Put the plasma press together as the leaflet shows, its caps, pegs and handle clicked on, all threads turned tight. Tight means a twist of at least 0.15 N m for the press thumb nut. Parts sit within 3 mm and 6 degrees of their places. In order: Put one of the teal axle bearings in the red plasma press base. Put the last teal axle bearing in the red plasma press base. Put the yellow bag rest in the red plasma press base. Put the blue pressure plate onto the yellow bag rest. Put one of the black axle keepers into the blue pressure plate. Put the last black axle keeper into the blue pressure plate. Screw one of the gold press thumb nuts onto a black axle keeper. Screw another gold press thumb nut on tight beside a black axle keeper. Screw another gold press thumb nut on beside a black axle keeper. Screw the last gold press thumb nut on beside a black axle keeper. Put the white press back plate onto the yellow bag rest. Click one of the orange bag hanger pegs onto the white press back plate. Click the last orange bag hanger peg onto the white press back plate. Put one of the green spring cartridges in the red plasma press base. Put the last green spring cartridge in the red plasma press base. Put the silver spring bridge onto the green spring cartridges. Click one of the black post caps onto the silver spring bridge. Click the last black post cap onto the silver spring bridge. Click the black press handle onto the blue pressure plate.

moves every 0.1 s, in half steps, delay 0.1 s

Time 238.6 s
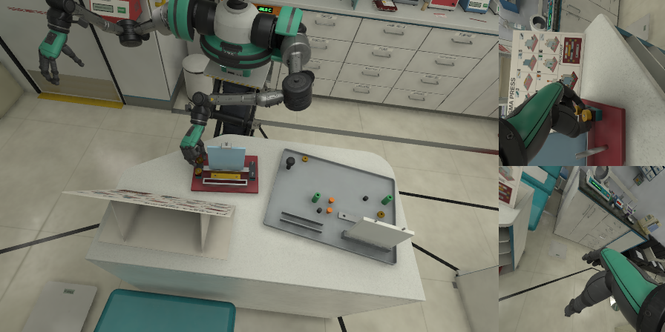C556 R343662453500600500455500411096t515488623i521606624m504606625r487607622l472604602e375670533 L463705390536583458572503569016t513477625i516434626m506456575r490459566l479461560e545641419

L519498507t501490498
L542498537t503492499
L529500533t503497499
L499500513t502505501
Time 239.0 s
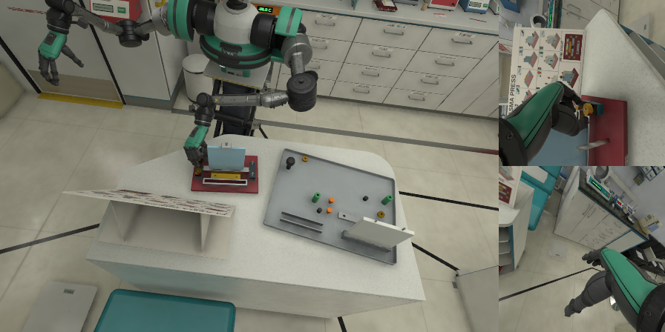C556 R343663453500600500455500411096t515488623i521606624m504606625r487607622l472604602e375670533 L468705391536583458572504569007t513467623i516433626m506456575r490459566l479461560e550641419

L481502508t501507501i500504499
L476500511
L479498519i501505499
L487498523t501503500i501504498e481496501
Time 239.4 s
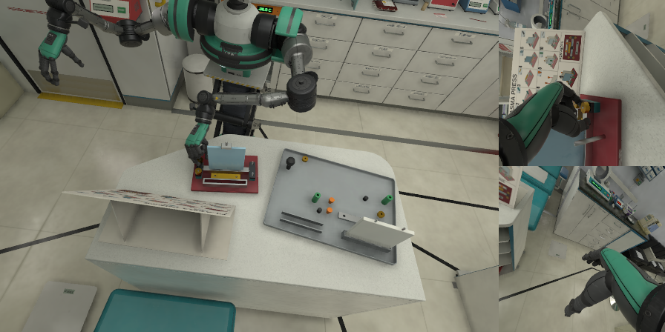C556 R343662453500600500455500411096t515488623i521606624m504606625r487607622l472604602e375670533 L467705393536583458572504569013t515471624i514430626m506456575r490459566l479461560e548641419

L492500527t501504500i501504498
L498500526
L493500507
L485500488i501507499
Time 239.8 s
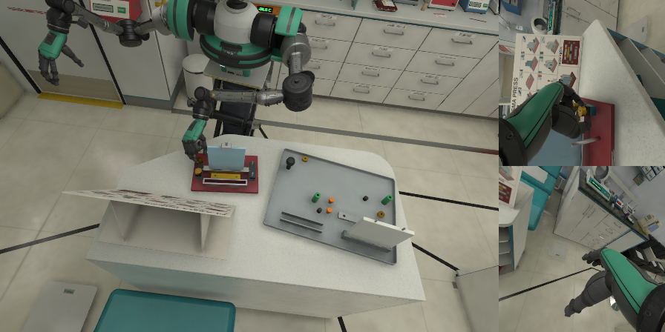C556 R343662453500600500455500411096t515488623i521606624m504606625r487607622l472604602e375670534 L464705397536583458572504569018t515475624i515428625m506456575r490459566l479461560e545641419

L491500479
L503500479i500499501
L508500483i499497501
L509498489
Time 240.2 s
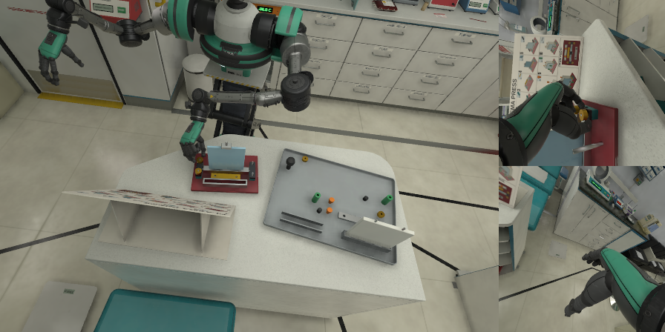C556 R343663453500600500455500411096t515488623i521606624m504606625r487607622l472604602e375670534 L462705394536583458572503569017t515476624i516433625m506456574r490459566l479461560e544641419

hold
hold
hold
L500500500499500498500
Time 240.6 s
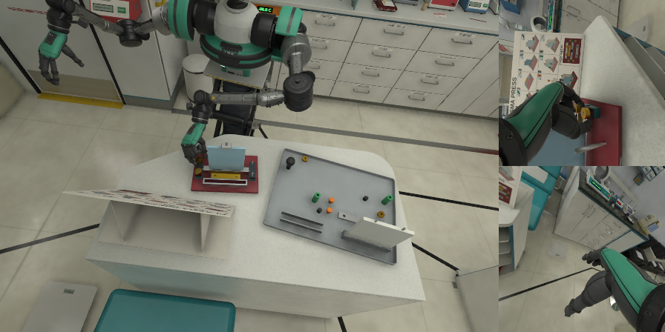C556 R343662453500600500455500411096t515488623i521606624m504606625r487607622l472604602e375670534 L464705393536583458572504569018t515476624i515430625m506456574r490459566l479461560e546641419

Lt500498500i500503500
L502500499t500493500i500505500
L500502500t500496500i500505500
L500502500t500497500i500505500
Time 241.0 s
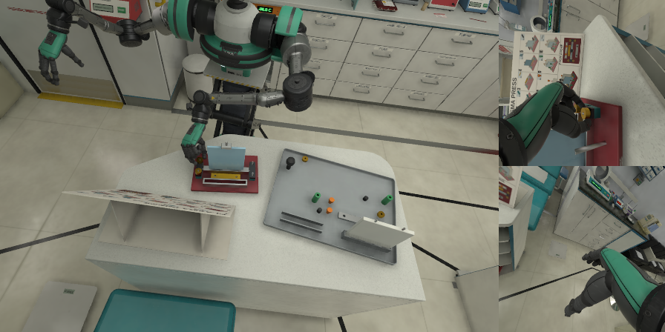C556 R343662453500600500455500411096t515488623i521606624m504606625r487607622l472604602e375670534 L464705392537583457572503569014t515474624i515433626m506456574r490459566l479461560e546641419

L500500500500502500500t500501500i500501500
L501500502500514500500t501489497i502512496m500500498r500500499l500499499
L504500502500526500500t502477492i503523491m500500497r500500497l500500497
L504500502500532500500t503469488i505530487m500500497e539486501
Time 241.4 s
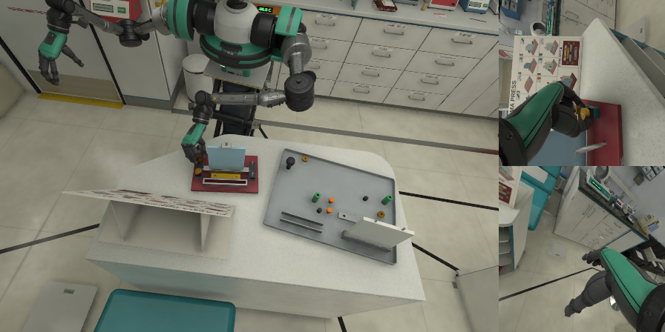C556 R343663453500600500455500411096t515488623i521606624m504606625r487607622l472604602e375670534 L464705392534583455577503564010t515472624i516436625m506456573r490459565l479461559e547641419

L504500502500536500500m500500497r500500497l501500497
L502498503500536500500i506529487m500500497r500500497
L504498502500536500500m500500497l501499498
L504500502501538502500m500500497r500500497l500499498
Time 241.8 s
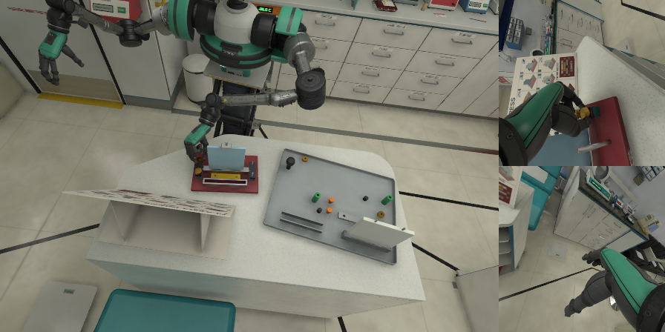C556 R343662453500600500455500411096t515488623i521606624m504606625r487607622l472604602e375670534 L464705393521582447591503541008t516469623i515437625m506456570r490459561l479461555e556639420

L504500502501538502500e542484508
L504500499500536500500t500473489m500500497r500499497l500500498
L504500499502536499500
L503500501503532501500t499475490m500500497r500499498l500499498
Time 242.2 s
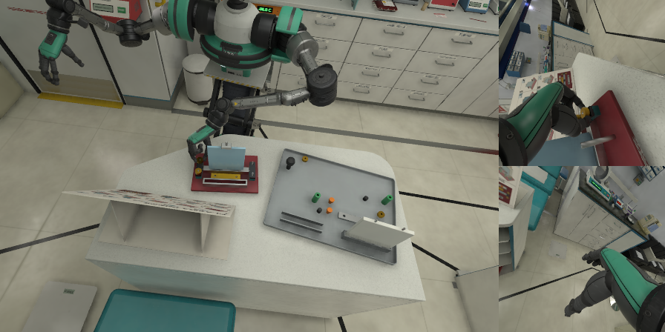C556 R343662453500600500455500411096t515488623i521606624m504606625r487607622l472604602e375670534 L464705393506582443599503515007t518469623i515437625m506456566r490459558l479460553e564636421

L503500501501528502500
hold
L500500500500506500500t497476491i505528488m500499498r499499499l500499499
hold
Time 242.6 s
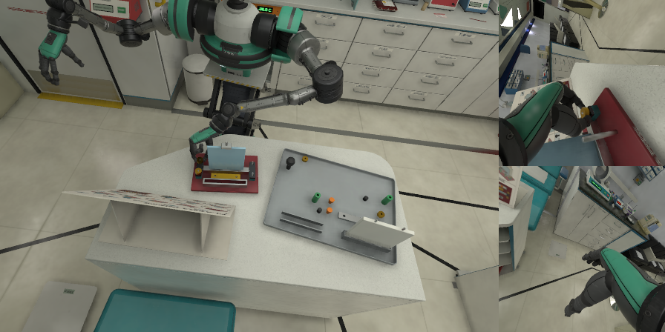C556 R343662453500600500455500411096t515488623i521606624m504606625r487607622l472604602e375670534 L464705393497583444600503499007t519468623i515437625m506456564r490458557l478459551e568633423

hold
Lt497482494i503522491
L500500500t499494499i500508498
Lt500501500i499500500
L499498498500500500500t500501500i500499500m500500501
L499500498500492500500t500501500i501498500
L497500499500482500500t500502500i501498500
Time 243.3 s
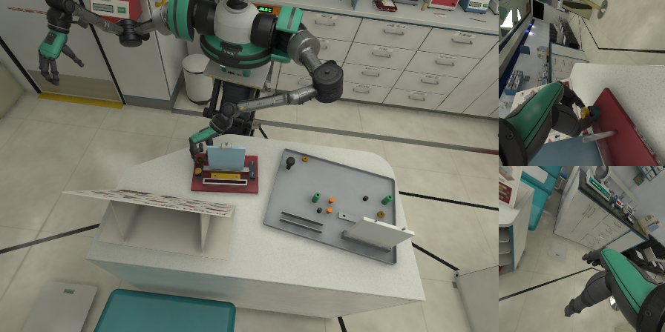C556 R343662453500600500455500411096t515488623i521606624m504606625r487607622l472604602e375670534 L464705393497583444600503499010t519470623i515435626m506455562r490458556l478458551e568633423

L496500501500466500500t500503500i501496500
L496500501500452500500t500503500i500497500e459518489
L494498499498446501500t499502500m500501502r500500502l500501502
L493498497497444499500t498502501i499499500m500501506r501503503l501502503
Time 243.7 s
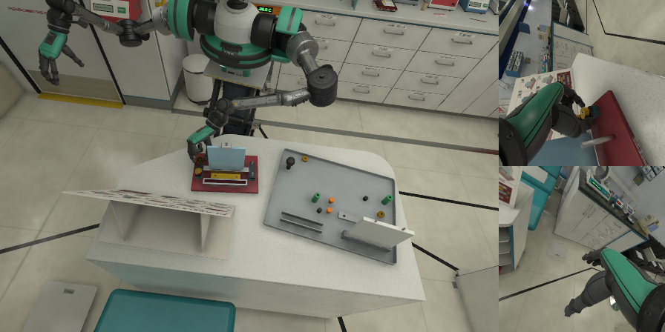C556 R343662453500600500455500411096t515488623i521606624m504606625r487607622l472604602e375670534 L464705393510583445597503522015t519473623i516431626m506455563r490458556l478458551e563637421

L493500497499442498500t497502501r500502506l501502506
L494500499499446498500m500500506r500501503l500501503e433512494
L497500499500460500500t498501500m500500502r500500502l500500502
L499498498500474500500m500500502r500500502l500500502
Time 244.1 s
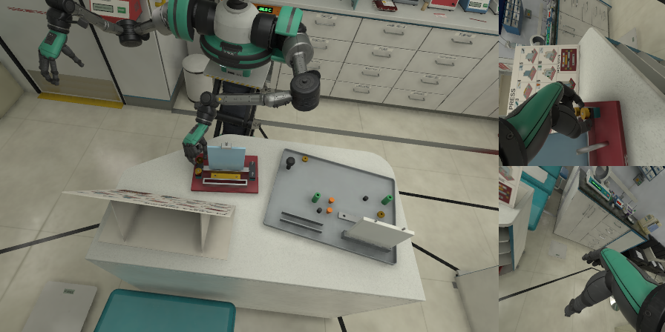C556 R343662453500600500455500411096t515488623i521606624m504606625r487607622l472604602e375670534 L464705392531583454580503560017t516476624i515430626m506456569r490460561l478460556e550641419

L500498500499486498500m500500502
Lr500500502
Lm500500502r500500502l501500502
L500500500m500500502r500500502
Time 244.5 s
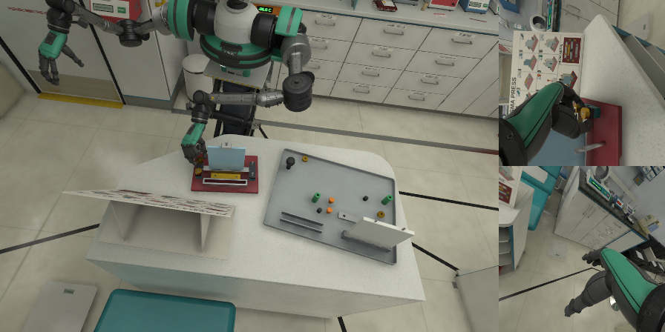C556 R343662453500600500455500411096t515488623i521606624m504606625r487607622l472604602e375670534 L464705393537583458572503570018t515476624i515430626m506457572r490460563l478460558e545641419

Lm500500502r500500502
hold
L498498501499502503500t500498500i500504500
L498500501t500496500i500506500
Lt500496500i500506500
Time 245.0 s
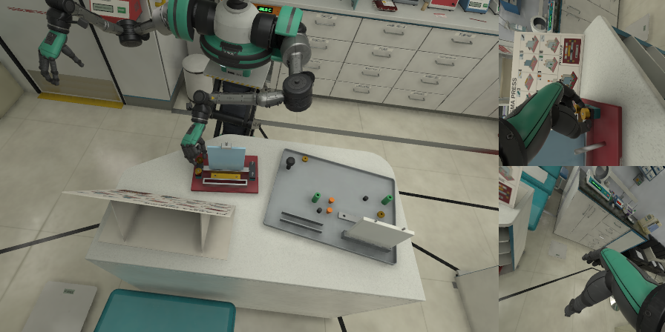C556 R343662453500600500455500411096t515488623i521606624m504606625r487607622l472604602e375670534 L463705393536583457572504569016t515475624i515432626m506457574r490460566l479460559e546641419

Lt500496500i500506499
L502500499500502500500t500496500
L503500501500514500500t500496499i501507498
L504500502500526500500t501484495i503518494m500500498r500500498l500500498
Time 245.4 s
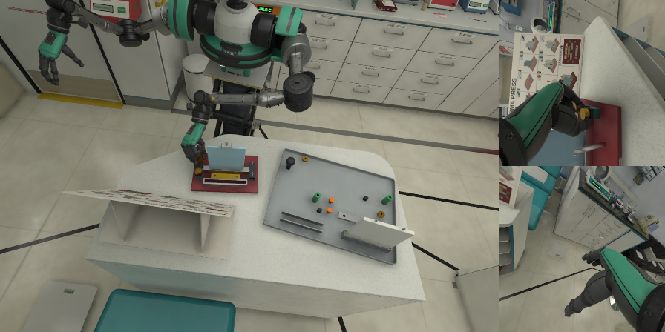C556 R343663453500600500455500411096t515488623i521606624m504606625r487607622l472604602e375670534 L463705393535583457574504567010t515472625i515437625m506457574r490460566l479460559e546642419

L504500502500532500500t502473489i505528488m500500497r500500497
L504500502500536500500t502470488i506531486m500500497r500500497l501500497e540484502
L504500502500538500500i506532485m500500497r500500497
L502500503500538500500t499472489m500500497r500500497l501500498
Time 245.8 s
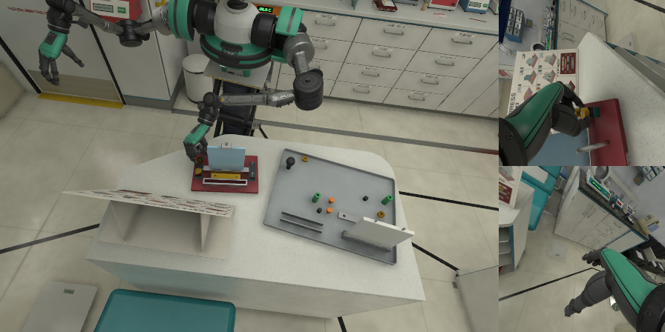C556 R343662453500600500455500411096t515488623i521606624m504606625r487607622l472604602e375670534 L464705393524583449588504547007t519469623i515437626m506456571r490460563l479460557e554639420

L503500501500538500500t498474490i506531486m500500497r500500497l500500498
L507500496500536500500t499475491i505527488m500500497r500500497l500500498
L508500494501536502500t498477492i504524490m500500497l500500498
L507500496501536502500t497480493i504522491m500500497r500499497l500499498e533482509
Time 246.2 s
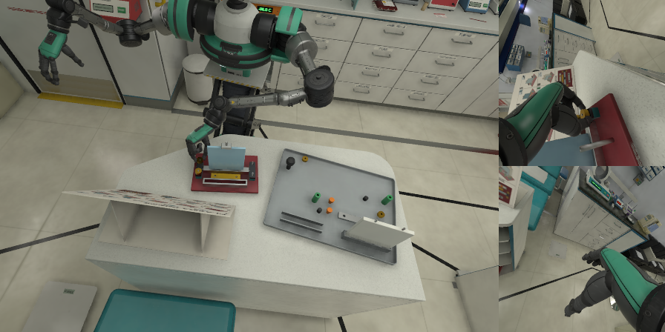C556 R343662454500600500455500411096t515488623i521606624m504606625r487607622l472604602e375670534 L463705394509583444598503521006t519469624i516439625m507456567r490460559l479460554e562637421

L506502494500532500500t495482494i501520492m500500497l500499498
L505500489498526501500t497485495i499514494
L504498485498516501500t498486496i501513495m500499498r500499499l500499499
Lt498487496i502512495l500499499
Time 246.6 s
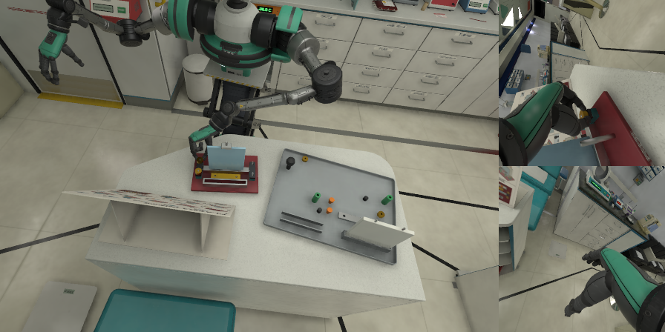C556 R343662454500600500455500411096t515488623i521606624m504606625r487607622l472604602e375670534 L464705395497583444600504500004t517468624i516442624m507456564r490459557l479459552e568634423

Lt497488496r499499499
Lt496488496i501512495r499498499
Lt497491497i501509497r500499500
Lt499497499i500503499
Lt500501500i501500500r501501500
Li500499500r500501500
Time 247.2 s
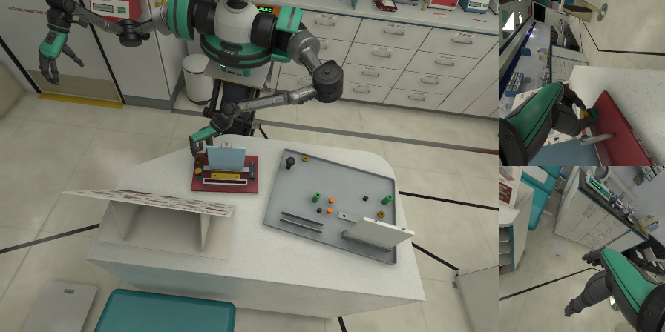C556 R343662454500600500455500411096t515488623i521606624m504606625r487607622l472604602e375670534 L464705394495583444600504497006t518469623i517441625m507455563r490458556l478458551e569634423

L501498487t499501500i500499500
L502498489500490500500t499502500i500498500
L501500490500478500500t498505500i499494500m500500502r500500502l500501501
L497500492499464498500t496506501i498493500m500501506
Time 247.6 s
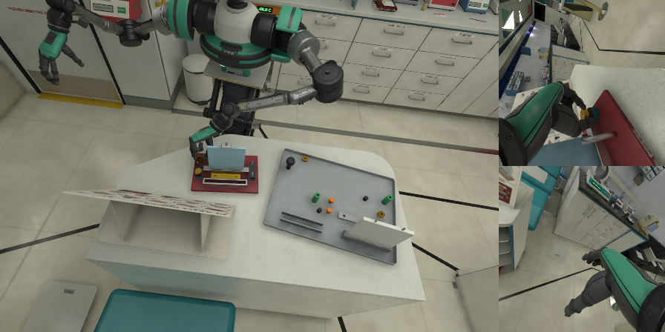C556 R343662453500600500455500411096t515488623i521606624m504606625r487607622l472604602e375670534 L464705394496583444600504499010t519472624i517437625m507455563r490459556l478458551e569634423

L495500496499452498500i498493500m500500506r500501505l501502505
L494498499500444500500t498501500i499497500m500500506l501501504e443518487
L493498500500442500500t499499500m500500505
L493498500498442501500m500500502r500500502l500501503
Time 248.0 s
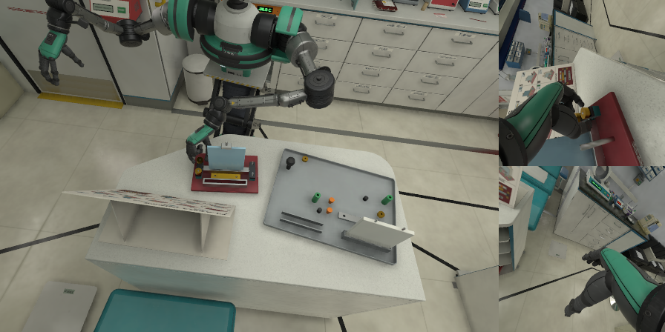C556 R343662453500600500455500411096t515488623i521606624m504606625r487607622l472604602e375670534 L464705392515583446595503532019t515477624i515429625m507456570r490460561l479460555e561638421

L494500499499446498500m500500502r500500502
L496500498499460498500r500500502e447506497
L497500499500474500500r500500502l500500502
L500498500500486500500m500500501r500500502
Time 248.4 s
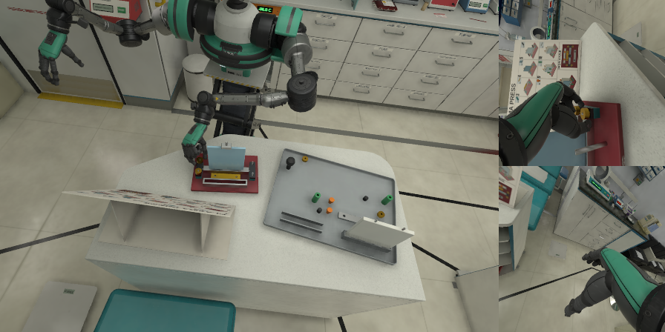C556 R343663453500600500455500411096t515488623i521606624m504606625r487607622l472604602e375670534 L463705393534583456577503564018t515476624i515430625m507456573r490460563l479461558e548641419

Lr500500502
hold
L500500500
L502500499t500497500i500502500
L509500489499500498500i500503500
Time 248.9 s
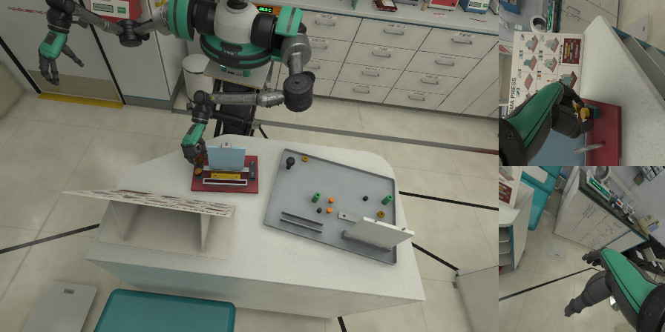C556 R343662453500600500455500411096t515488623i521606624m504606625r487607622l472604602e375670534 L463705393536583458572504569018t515476624i515430625m507456574r490460566l478461560e546642419

L519498482t501487497i501512497m500500498r500500498l501499498
L528498498t500499500i500501500m499500501r499500500l501500500
L528500517t501492498i501507498m500500499r500500499l500500499
L510500515t499505501i499496501m500500501r500500501l500500501
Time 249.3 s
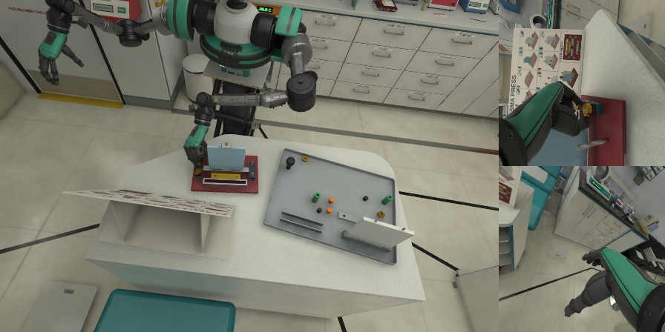C556 R343662453500600500455500411096t515488623i521606624m504606625r487607622l472604602e375670534 L467705391537583457572503569006t516468623i516437624m506456573r490460565l479461559e549641419

L488500508i499499501m500500501
L478500510
L476500514500500500500
L479500519i501504500
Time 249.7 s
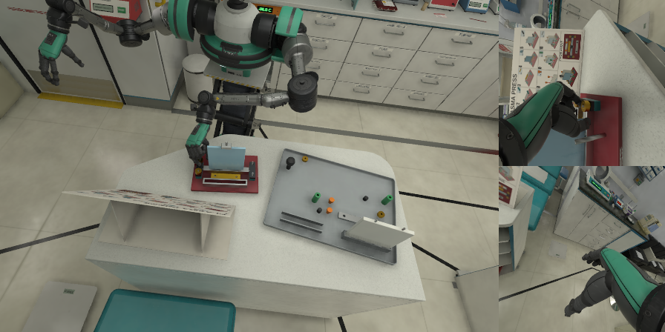C556 R343662453500600500455500411096t515488623i521606624m504606625r487607622l472604602e375670534 L467705393537583457572503569014t515472624i514430626m506456574r490460566l479461559e549642419

L487498523i501506499
L494498523e490494499
L496500519i501509498
L478498488i501509498
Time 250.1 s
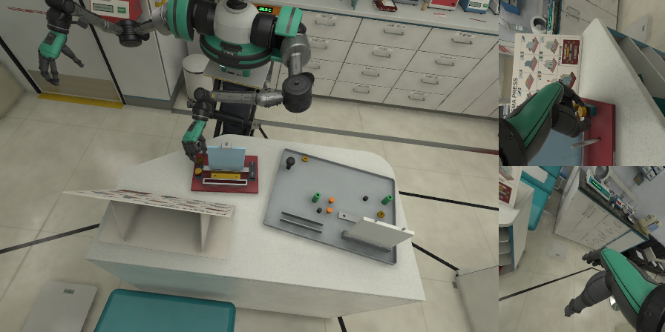C556 R343663453500600500455500411096t515488623i521606624m504606625r487607622l472604602e375670534 L464705397537583457572504569015t515473624i514428626m506456574r490460566l479461559e545642419

L458500463i501509498
L474498469i500502500
L503500491i499497501
L519500492
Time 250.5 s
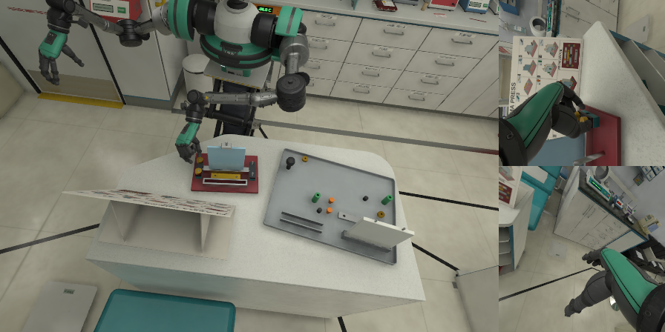C556 R343662453500600500455500411096t515488623i521606624m504606625r487607622l472604602e375670534 L458705393537583458572503569015t515477625i516437625m506456574r490460566l479461559e540642420

L524500486t499496500
L522500478t497497500i500499500
L519502471t494498500
L516504466t490498500
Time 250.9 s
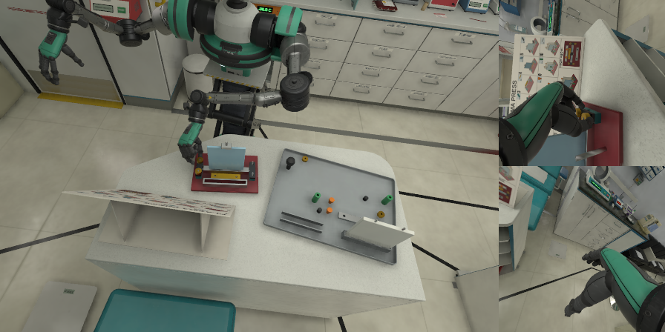C556 R343662454500600500455500411096t515488623i521606624m504606625r487607622l472604602e375670534 L461704392536583458572504569013t521473624i515434625m506456574r490460566l479461559e544642419

L517504467t489497500
L539506491e529492500
L558506514t485492499e546490501
L534506518t488493498
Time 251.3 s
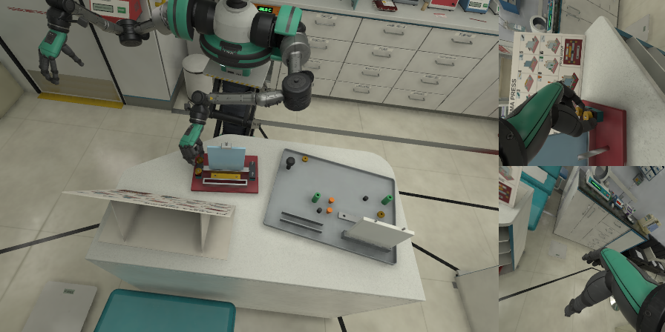C556 R342662454500600500455500411096t515488623i521606624m504606625r487607622l472604602e375670534 L462704391536583458572503569018t526478625i515434625m506456574r490460566l479461559e547641419

L497500509t499499500
L478498510t503502500
L474498515
L479500519t503502500
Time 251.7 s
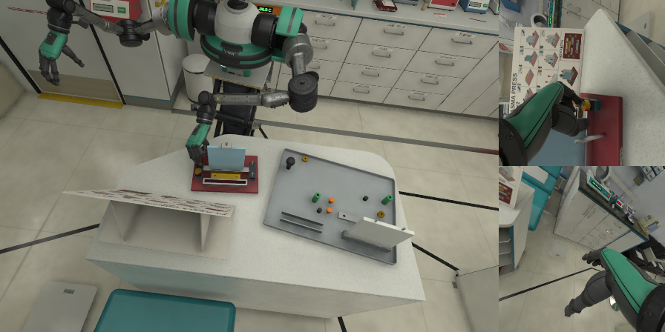C556 R343662453500600500455500411096t515488623i521606624m504606625r487607622l472604602e375670533 L468705392537583457572504569012t511471624i515432626m506456574r490460566l479461559e549641419

L487500523t501503500i501503499
L495498525t501503500
L500498522
L492498503i501504499
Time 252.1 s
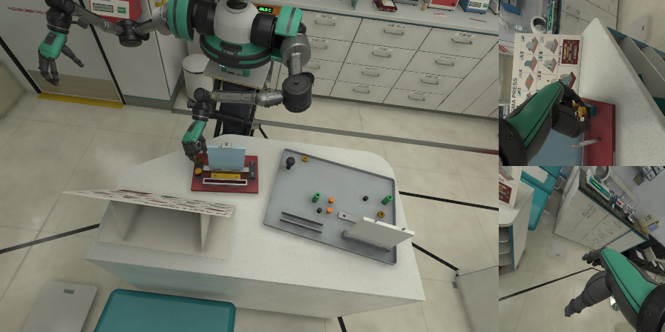C556 R343663453500600500455500411096t515488623i521606624m504606625r487607622l472604602e375670534 L464705397537583457572504569018t515475624i515428626m506456574r490460566l479461559e545642419

L484500487t500501500
L491500479
L503498479i499500500
L511498483i499499500
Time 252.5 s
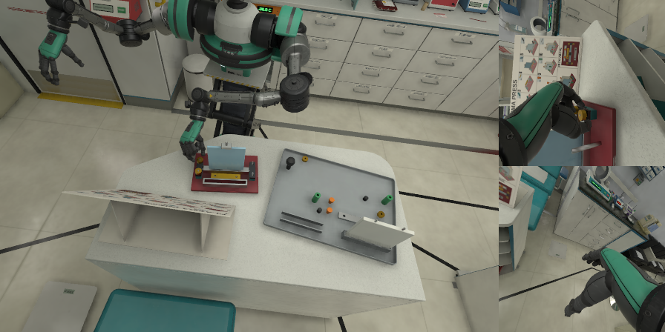C556 R343662453500600500455500411096t515488623i521606624m504606625r487607622l472604602e375670534 L462705395537583457572503569017t515476624i516432625m506456574r490460566l479461559e544643419

L509498489
hold
L502498499
hold
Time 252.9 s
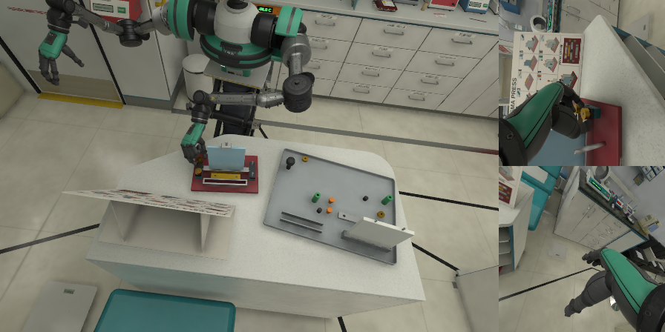C556 R343662453500600500455500411096t515488623i521606624m504606625r487607622l472604602e375670534 L463705393537583457572503569018t515476624i515431625m506456574r490460566l479461559e545642419

hold
L502500499
Lt500498500i500501500
Lt500495500i500504500
hold
L500502500t500496500i500504500
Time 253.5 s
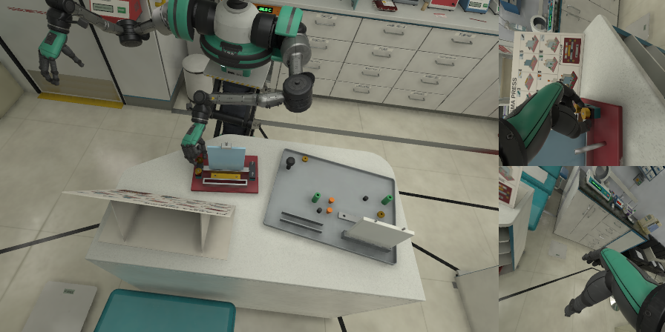C556 R343662453500600500455500411096t515488623i521606624m504606625r487607622l472604602e375670534 L464705392537583457572504569015t515474624i515432625m506456574r490460566l479461559e546642419

L502502499500502500500t500501500i500504500
L503500501500514500500i500504500e516490499
L504498502500526500500t500499500i500502500
L504498502500532500500t501487497i502510497m500500499r500500499l500500499
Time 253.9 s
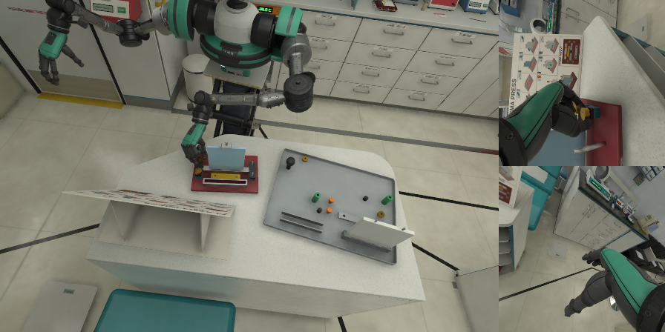C556 R343663453500600500455500411096t515488623i521606624m504606625r487607622l472604602e375670534 L464705392535583456575503566012t515473624i515436625m506456574r490460566l479461559e547642419

L504500502501536502500t502475492i504521491m500500497r500500497l500500497
L505500504501538502500t502472490i504525489l501500497
L503498505500538500500t502473490i504526489m500500497r500500497
L502498506500536500500t501478493i504524491m500500497r500500497l501499498e540484507
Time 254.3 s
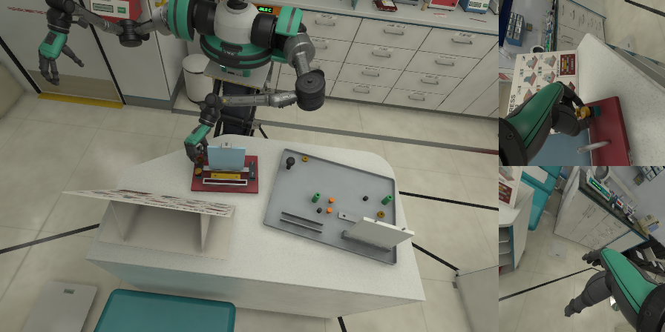C556 R343662453500600500455500411096t515488623i521606624m504606625r487607622l472604602e375670534 L464705392522583448590504544007t516469624i515437625m506456572r490460563l479461557e557640420

L500498507501536502500t502476491i505527489m500500497l500500498
L500498507503538501500t502474489i506530486m500500497r500500497l500500498
L501500509502538499500i506528487m500500497l500500498
L499500510501536502500t500477491i505526489m500500497r500499497l500499498
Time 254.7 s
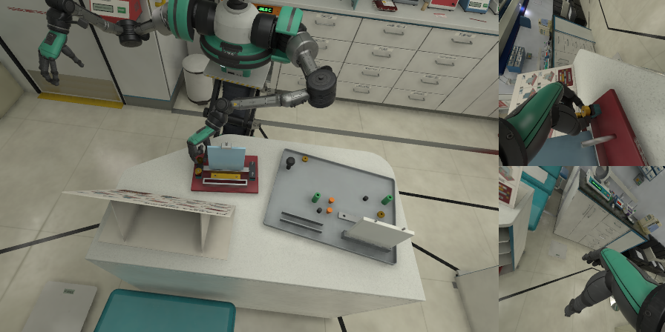C556 R343662453500600500455500411096t515488623i521606624m504606625r487607622l472604602e375670534 L465705391508582444598503519006t517467623i515437625m506456568r490460560l479461555e565637422

L499500510501530502500t498479492i505526489m500500497l500499498
L498498511503518501500t498480493i505525490m500500497
Lt497481493i504524490r499499498l500499499
Lt497482493i502524490m500499498l500499499
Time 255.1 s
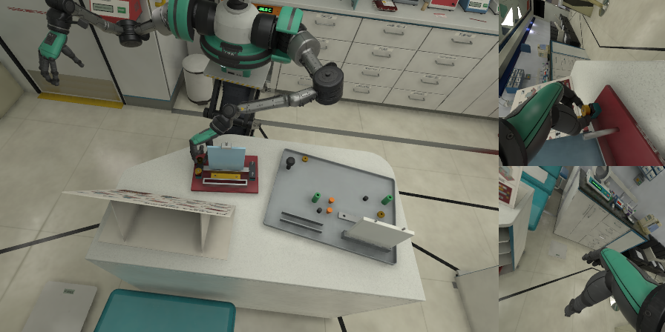C556 R343662453500600500455500411096t515488623i521606624m504606625r487607622l472604602e375670534 L465705391497582443600503500005t518467623i515436625m507456565r490459558l479460552e569634423

L499500506500502500500i500522491r499499499
Lt502484495i503518493r500498499
Lt502487496i502515495r500499500
Lt500496499i500505499
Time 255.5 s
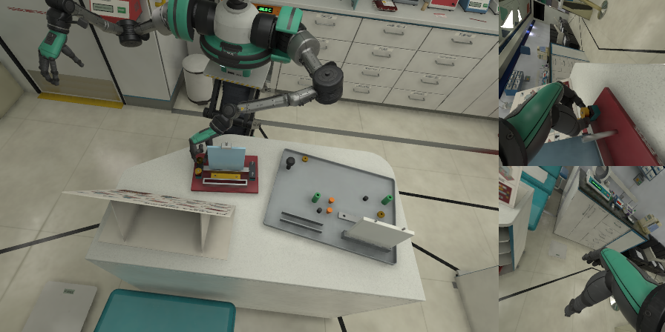C556 R343662453500600500455500411096t515488623i521606624m504606625r487607622l472604602e375670534 L464705392496583444600503498008t514469624i516437625m507455563r490457556l478458551e569635423

Lt499500500i500499500r500501500
L501496502t500501500i500499500
L501496502500498500500t500501500i500498500
L500498500500492500500t500502500i500498500
L498500501500482500500t500505500i500496500m500500502r500501502l500501501
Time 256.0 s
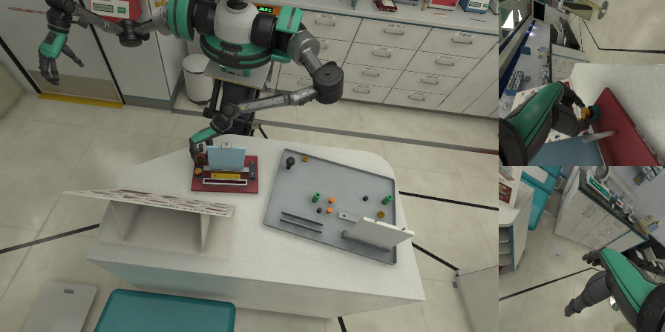C556 R343662453500600500455500411096t515488623i521606624m504606625r487607622l472604602e375670534 L464705393496583444600503498012t514472624i515434626m507455563r490458556l478458551e569634423

L496500501500466500500m500501506r500503503e473512492
L494500499500452500500t501503500m500502507r500501506l501502505
L494500499500444500500m500501507l501501504
L494500499499442498500m500500505r500501503
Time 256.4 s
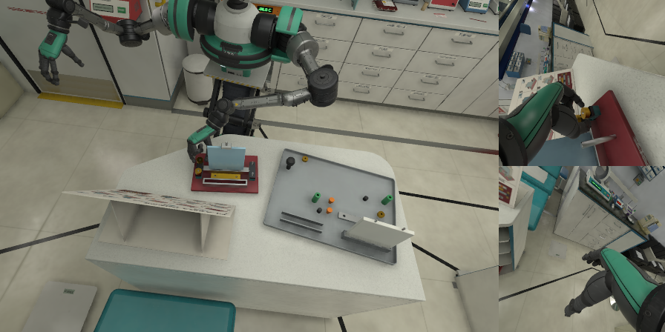C556 R343662453500600500455500411096t515488623i521606624m504606625r487607622l472604602e375670534 L464705393507583444598503517017t514476624i515431626m507456567r490460559l478460552e564637421

L494498499499444498500m500500502r500500502l500500502e431514491
L493500500499448498500m500500502r500499503
L494500499499460498500r500499503l500500502
L497500499500474500500m499500502r500500502l500500502
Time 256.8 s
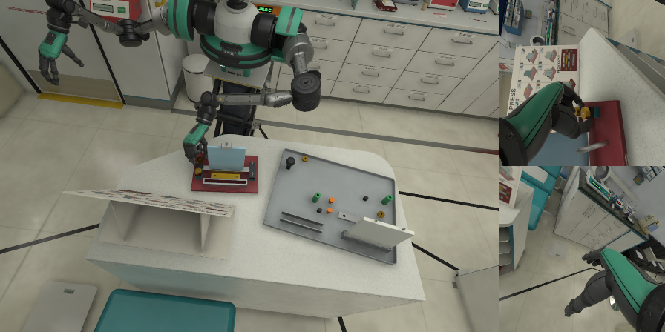C556 R343662453500600500455500411096t515488623i521606624m504606625r487607622l472604602e375670534 L464705392531583454580503560018t515476624i515430626m507457572r490460564l478461557e550641419

L500498500498486501500
Lm500500501
Ll501500501
hold
